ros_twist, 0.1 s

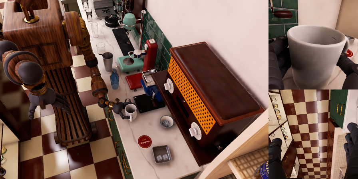R 666 37 562, 0 0 -100, 0 100 0, 126, tips 0 -75 145, 23 74 147, 0 74 147, -23 74 147. L 481 482 79, 64 77 3, 77 -64 0, 64, tips 0 44 144, 23 -39 146, 0 -38 147, -23 -38 147. Camera 1214 192 1297, -59 23 -77, 32 95 4

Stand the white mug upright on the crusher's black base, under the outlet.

right_twist: {linear: {x: -0.002, y: -0.002, z: 0.002}, angular: {x: 0.00, y: 0.00, z: 0.01}}
right_gripper: {position: 0.126}
right_thumb: {thumb_x: 0.000, thumb_y: 0.000, thumb_z: 0.000}
right_index: {index_x: 0.000, index_y: 0.000, index_z: 0.000}
right_middle: {middle_x: 0.000, middle_y: 0.000, middle_z: 0.000}
right_ring: {ring_x: 0.000, ring_y: 0.000, ring_z: 0.000}
left_twist: {linear: {x: 0.001, y: 0.072, z: -0.005}, angular: {x: -0.04, y: 0.06, z: 0.71}}
left_gripper: {position: 0.050}
left_thumb: {thumb_x: 0.000, thumb_y: 0.000, thumb_z: 0.000}
left_index: {index_x: 0.000, index_y: 0.000, index_z: 0.000}
left_middle: {middle_x: 0.000, middle_y: 0.000, middle_z: 0.000}
left_ring: {ring_x: 0.000, ring_y: 0.000, ring_z: 0.000}
